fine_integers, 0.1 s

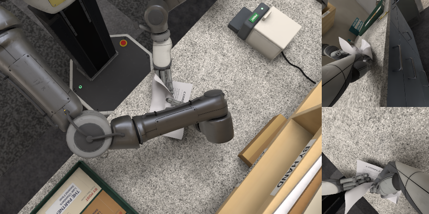R 497 -45 70, -95 -15 -27, 25 16 -96, 0, tips 18 46 135, 20 58 137, 7 48 68, -11 47 60. L 386 60 -14, 23 15 -96, -60 80 -1, 36, tips 31 -108 96, 29 -155 104, 4 -166 110, -19 -156 106. Camera 623 -233 953, -15 17 -97, 75 66 -1
49726,-4488,6966,-12109,-15957,10905,0,1763,4583,13547,1963,5809,13651,671,4833,6774,-1063,4668,6026,38578,6048,-1367,-9199,27215,1075,3607,3149,-10809,9585,2932,-15508,10428,448,-16564,10990,-1856,-15619,10570

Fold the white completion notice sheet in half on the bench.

50131,-4312,7997,-12389,-16891,9900,6,1901,6127,12989,2004,4071,13033,673,4808,6746,-1062,4673,6025,38572,6104,-1534,-9154,27231,1229,3652,3149,-10609,9785,2931,-15311,10725,453,-16548,11008,-1858,-15626,10562
